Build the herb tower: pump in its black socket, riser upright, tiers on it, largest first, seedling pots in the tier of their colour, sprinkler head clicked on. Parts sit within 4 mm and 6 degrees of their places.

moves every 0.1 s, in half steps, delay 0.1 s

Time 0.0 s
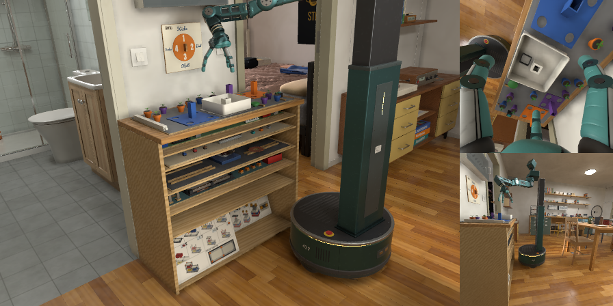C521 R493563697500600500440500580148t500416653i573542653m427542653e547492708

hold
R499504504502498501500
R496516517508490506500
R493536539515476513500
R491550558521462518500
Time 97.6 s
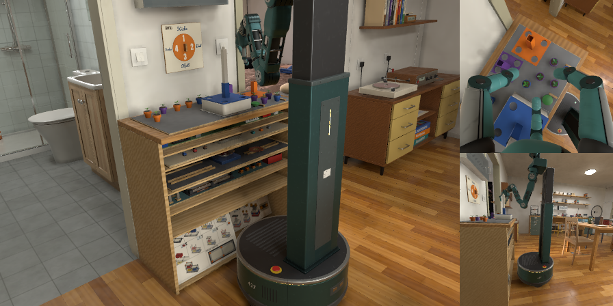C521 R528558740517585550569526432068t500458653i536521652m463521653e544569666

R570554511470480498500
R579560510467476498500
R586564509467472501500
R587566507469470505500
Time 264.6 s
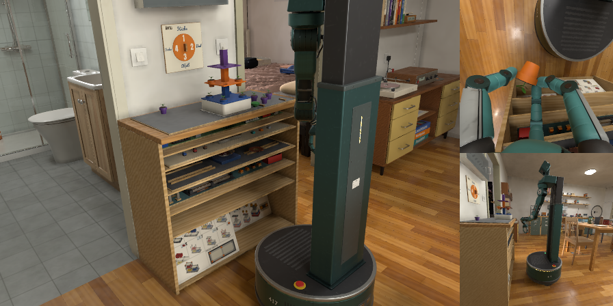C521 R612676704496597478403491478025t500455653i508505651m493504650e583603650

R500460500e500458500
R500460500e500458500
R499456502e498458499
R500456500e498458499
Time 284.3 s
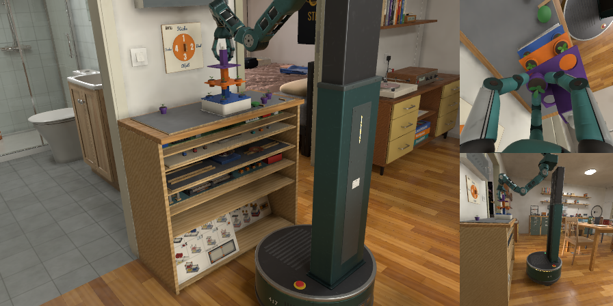C521 R498556718500600499467499406033t500477652i522513653m477513652e532531661

R500510500
hold
hold
hold
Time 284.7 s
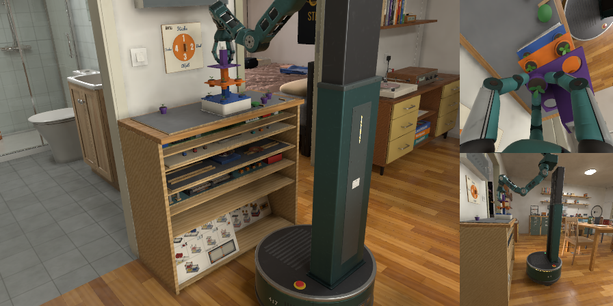C521 R498558718500600499467499406034t500476652i522513653m477514652e532532661

Rt500503499i496497498m504498499
Rt500499500i499500500m501500500
Ri501500500m499500500
Rt500499500i501501500m498501500
Rt500498500i502501500m498501500
Rt500497500i502501500m498501500
Rt500493500i505503500m496503500
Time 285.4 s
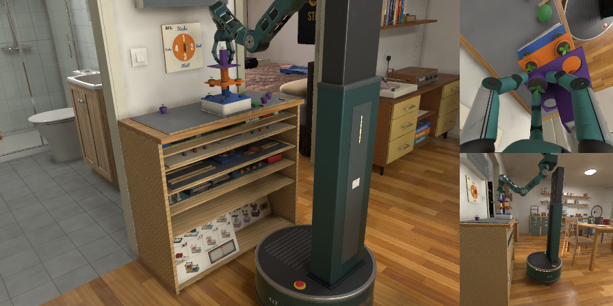C521 R498558718500600499467499406038t500475653i524514653m475515652e532532661

Rm497502500
Rm499501500
hold
hold
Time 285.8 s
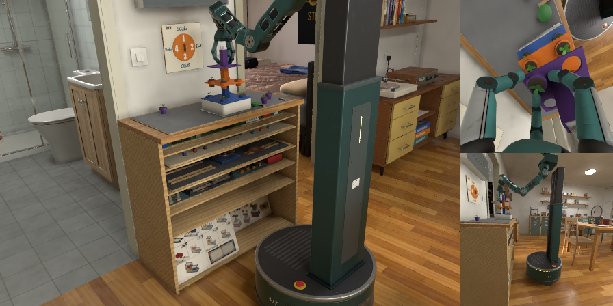C521 R498558718500600499467499406048t500468653i528516653m472516652e532532661

Ri500500499
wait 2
R500484500t500495500i504503500m495503500
R500468500t500490500i508505500m491505500
R502458501
R505458504i505503500
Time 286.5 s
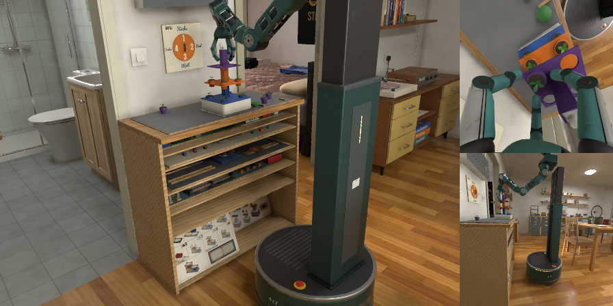C521 R498552718499600500467499406064t500459653i534520652m465520653e531530662

R521464521499502502500
R542474543500504503500
R568506559500506500500
R582536570500506500500
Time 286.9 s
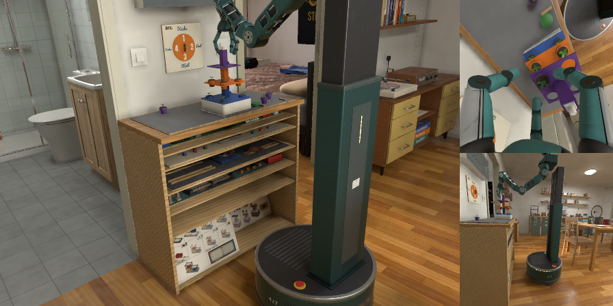C521 R503547724498600500465499406068t500458653i536521652m463521652e532527666

R592558571498504499500
R593568566497504497500
R592572559
R591574557501502498500
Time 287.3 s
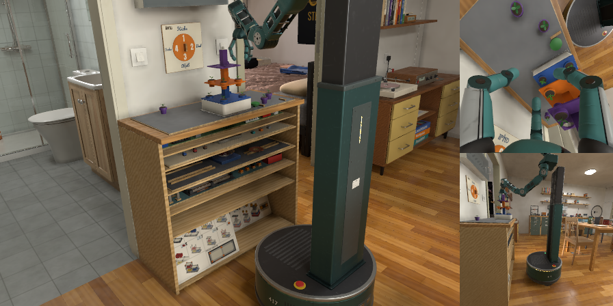C521 R524561740500600497462497408068t500458653i536521652m463521652e546531672

R591576554501502498500
R593578552501502498500
R592578549503502500500
R585576546504502501500
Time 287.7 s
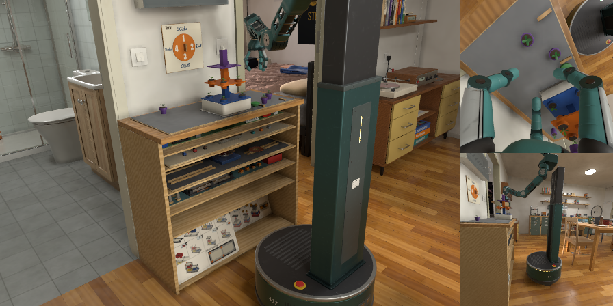C521 R544577751500600498461498408068t500458653i536521652m463521652e557533674

R564574533
R541570520504500501500
R520560510
R507546504
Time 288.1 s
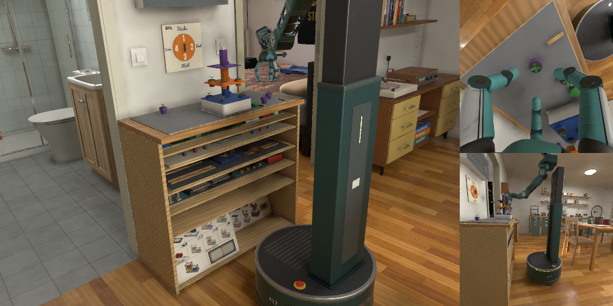C521 R554592756499600499460499408068t500458653i536521652m463521652e562533676

R499524502
R497508500
hold
hold
R500500500
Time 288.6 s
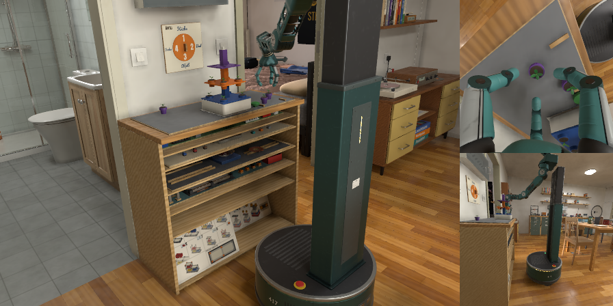C521 R554595756500600500460500408068t500458653i536521652m463521652e562533676

hold
R500500500
hold
R500502500t500503500i498499500m502499500
R500518500t500505500i496498500m504498500
R500536500t500505500
R498546499t500506500i496498500m504497500
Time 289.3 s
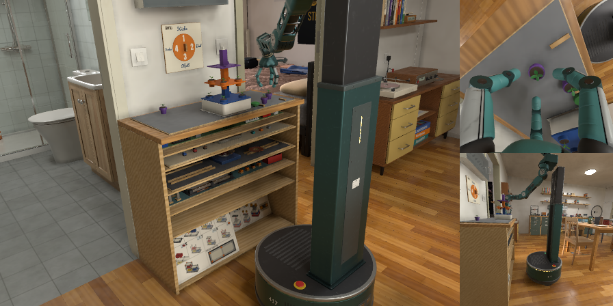C521 R554599756500600500460500408061t500462653i534519652m466520653e562532676

R500544500t500506500i496498500m504497500
R500536500t500506500i496498500m504497500
R500526500t500506500i496498500m504497500
R500518500t500506500i496498500m504497500
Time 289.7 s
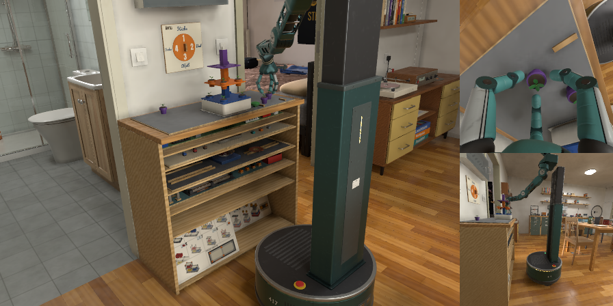C521 R554606756500600500460500408051t500468653i530517652m470517652e561531678

R498512499t500506500i496498500m504497500
R500506500t500506500i496498500m504497500
Rt500505500i496498500m504497500
Rt500505500i496498500m504497500
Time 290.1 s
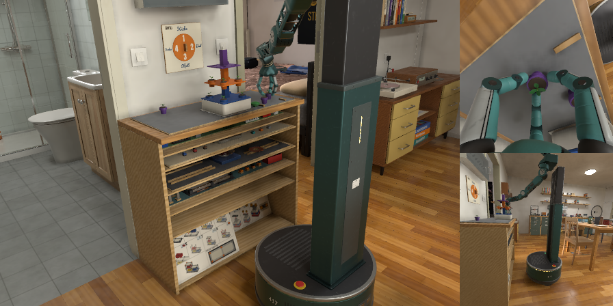C521 R554608756500600500460500408037t500476653i525514652m475514653e561529679

Rt500506500i496498500m504497500
Rt500502499i498499499m502499499
Rt500505497i494496497m507496497
Rt500508496i490494496m511494495
Rt500509496i489494495m512493495
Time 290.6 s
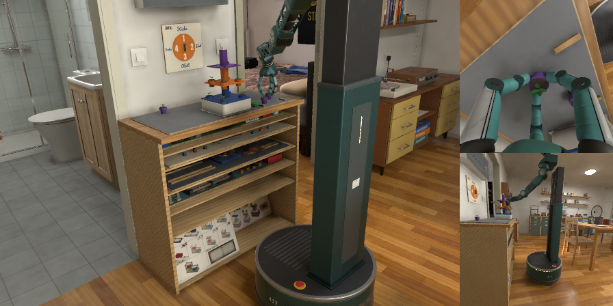C521 R554608756500600500460500408033t500479652i524514652m477513652e561529679

R500498500i489494496
R500488500
R500478500
R498468499
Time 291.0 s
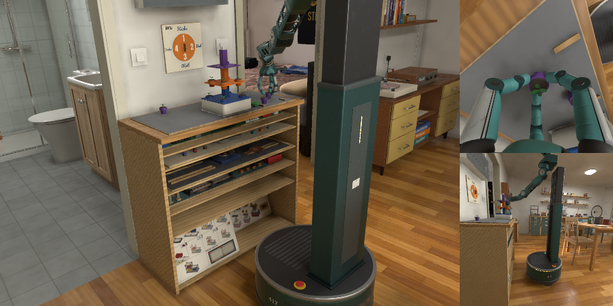C521 R554607756500600500460500408033t500479652i523513652m477513652e561530678

R497462495
R488448489498496499500
R477436477497492497500
R461424460495486496500
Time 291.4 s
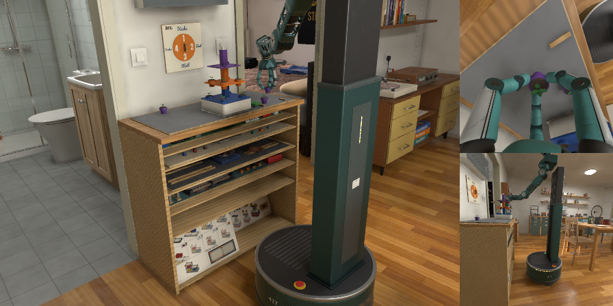C521 R551595754500600499463500407033t500479652i523513652m477513652e561534674

R448422444495482496500
R441418437495478496500
R439416433496478499500
R439414430496476499500
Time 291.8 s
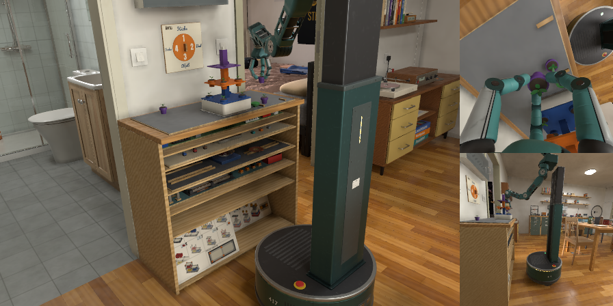C521 R540579741503600498476498403033t500479652i523513652m477513652e557539666

R440416429496474499500
R442418427498474499500
R443418423499474502500
R445418417500474503500
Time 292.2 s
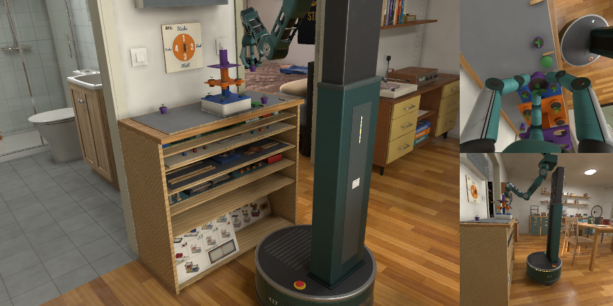C521 R528562726504600498494498400033t500479652i523513652m477513652e551541662

R445420417500474503500
R439422427502474504500
R431430442503476505500
R432458456503482505500
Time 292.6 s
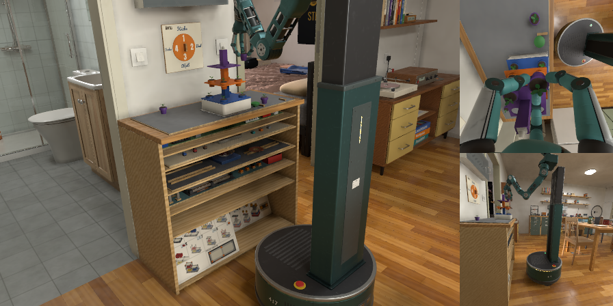C521 R518547712501600500511500401033t500479652i523513652m477513652e546540659

R443492465500488503500
R466520478496494502500
R488532489
R500524497497500500500
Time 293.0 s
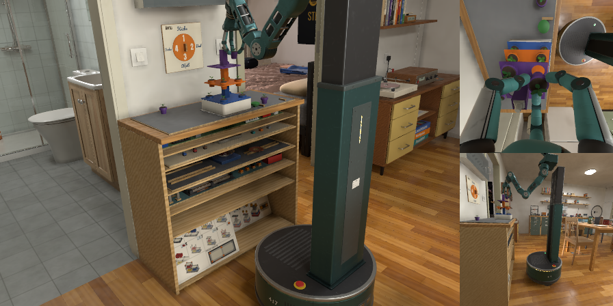C521 R508548705500600500518500402033t500479652i523513652m477513652e540540656

R503510500
hold
hold
Rt500507497m512495495
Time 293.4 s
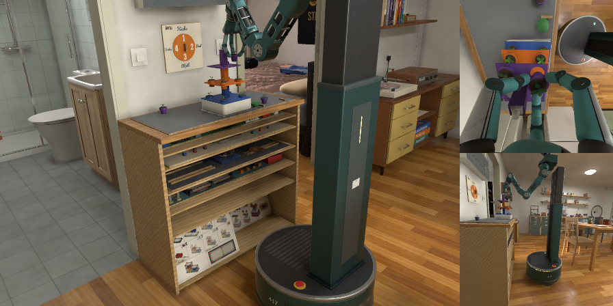C521 R508549705500600500518500402033t500479652i523513652m477513652e541540655

Rm512495495
Ri489495495m512495495
Rm512495495
R500502500m511495495
R500510500i489495496m512495495
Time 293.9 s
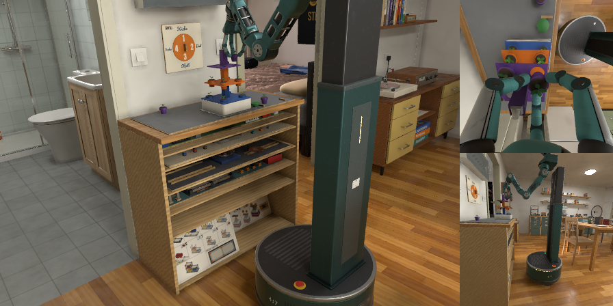C521 R508549706500600500518500402033t500479652i523513652m477513652e541540655

R500522500498502499500i489495496m512495495
R502528501i489495496m512495496
R503528500i489495496m511495496
R501524498i489495496m512495496
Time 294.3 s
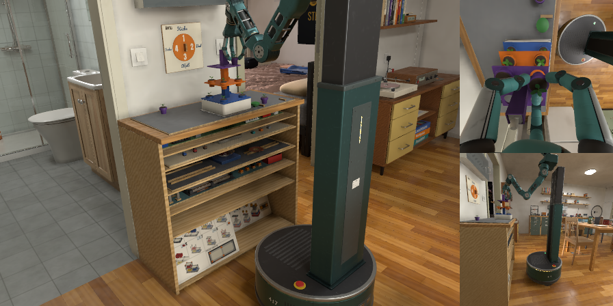C521 R508554706500600499517499402033t500479652i523513652m477513652e543542654

R500520500i489495496m512495495
R500516500i489495496m512495495
R500510500i489495496m512495495
R500504500i489495496m512495495
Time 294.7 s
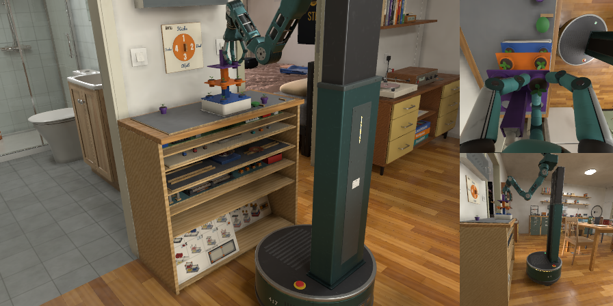C521 R508557706500600499517499402033t500479652i523513652m477513652e544543652

R500502500i489495496m512495495
Ri489495496m512495495
Ri489495496m512495495
Rt500506498i492496497m509496497
Rt500502499i497499499m503499499
Rt500499500i501500500m499500500
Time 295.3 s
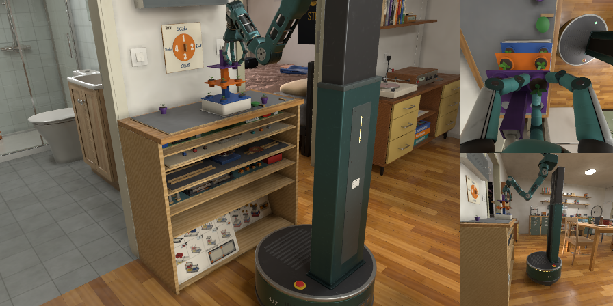C521 R508558706500600499517499402033t500479652i524514652m477513652e544544652

Rt500499500i501501500m499501500
Rt500498500i502501500m499501500
Rt500498500i502501500m498501500
Rt500493500i505503500m495503500
Rt500492500i504502500
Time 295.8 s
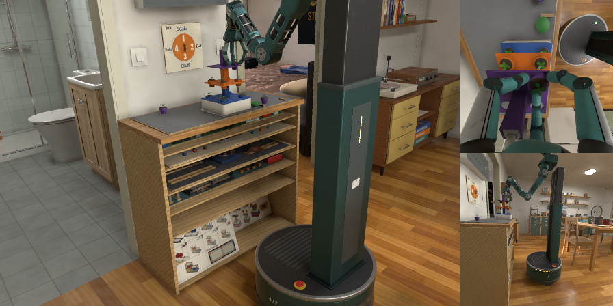C521 R508558706500600499517499402038t500476652i526515652m475514652e544544652

Ri502501500m498501500
Ri499500500
hold
Rt500499500
hold
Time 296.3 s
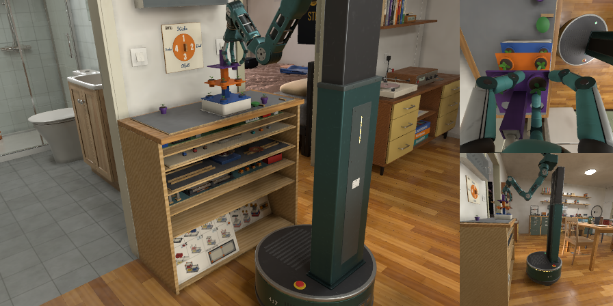C521 R508558706500600499517499402048t500468652i528516652m472516652e544544652

hold
R500486500t500494500i505503501m495503500
R500470500t500490500i509505501m492505500
R500460500
R498458499i505503500
R494448495506498502500
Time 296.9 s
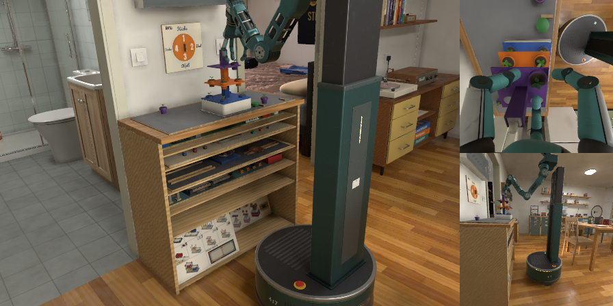C521 R508552705500600499518499402065t500458652i535520653m465520653e541541655

R487436491510494504500
R467428477519486506500
R443434465525482508500
R415468460517482507500
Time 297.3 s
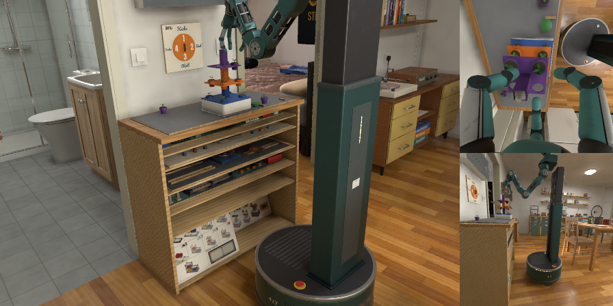C521 R504538703496600509524510403068t500458652i537521653m464521653e535538654

R399508464506484502500
R396546467496486499500
R407572469493488496500
R420590470490488496500
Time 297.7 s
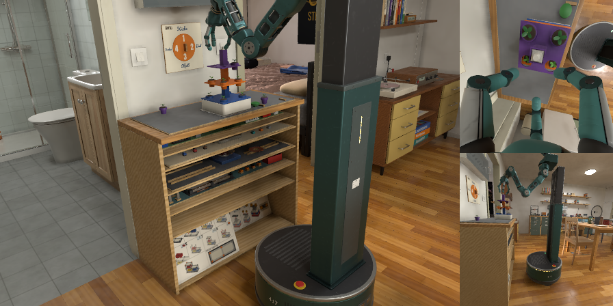C521 R484541695494599512534513407068t500458652i537521653m464521652e528537647

R429598469491488498500
R431600469490488499500
R433602470492488501500
R435602474492488501500
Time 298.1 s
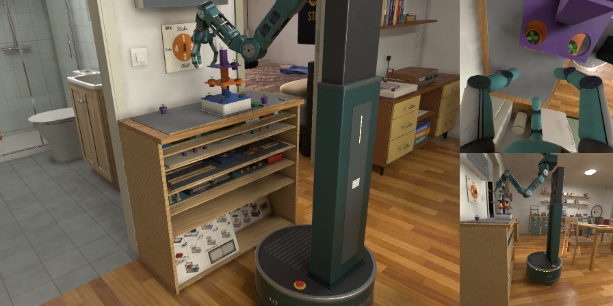C521 R469561689496600505542506410068t500458652i537521653m464521652e528538642

R437602474493486502500
R445592475495488503500
R455582476495490506500
R463566481495492506500
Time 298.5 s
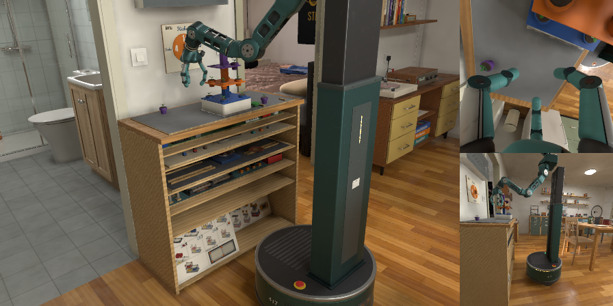C521 R456581683496600500550502414068t500458652i537521653m464521652e526538640

R474554485496494505500
R484530491
R495512496500498503500
hold
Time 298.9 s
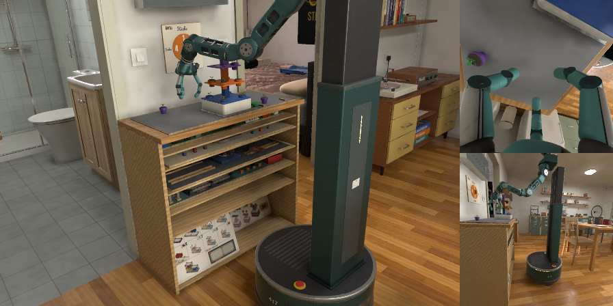C521 R451590680494600497553501415068t500458652i537521653m464521652e524537640

hold
hold
hold
B504500500
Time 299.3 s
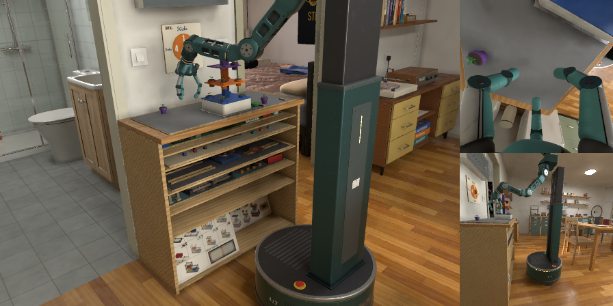C521 R451590680493600498554502416068t500458652i537521653m464521652e525537640

B515500500
B531500500
B546500500
B555500500
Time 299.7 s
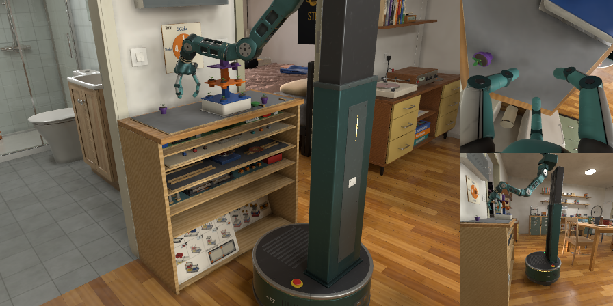C521 R447589685492600498554503416068t500458652i537521653m464521652e518537648

B557500500
B552500500
R503496497 B542500500
B526500501
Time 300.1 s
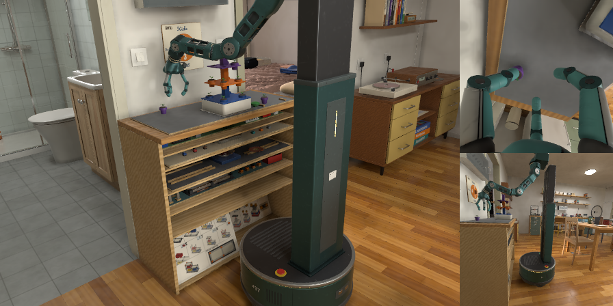C521 R431591704493600497554501416068t500458652i537521653m464521652e504537664

hold
hold
R505494494
hold
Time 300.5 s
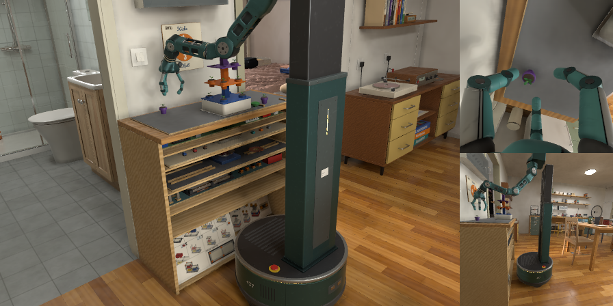C521 R429590707493600497554502416068t500458652i537521653m464521652e502537666

hold
hold
hold
hold
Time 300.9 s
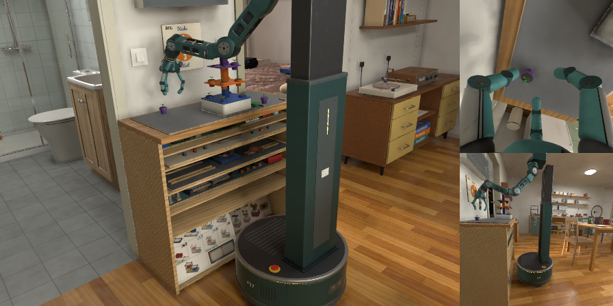C521 R429590707493600497554502416068t500458652i537521653m464521652e502537666

hold
hold
R483502495500498503500
R464504489502494504500
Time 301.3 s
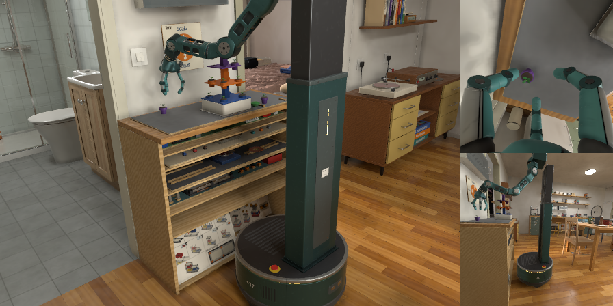C521 R429590706493600498554502416068t500458652i537521653m464521653e502537666

R451506483502490507500
R449510482503490508500
R467520486
R488528495
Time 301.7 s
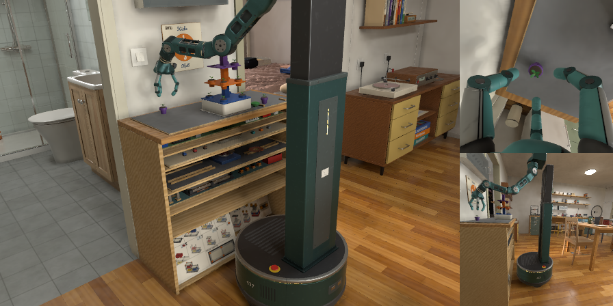C521 R419592703488599499559506419068t500458652i537521653m464521652e497533665

R500522500
hold
hold
hold
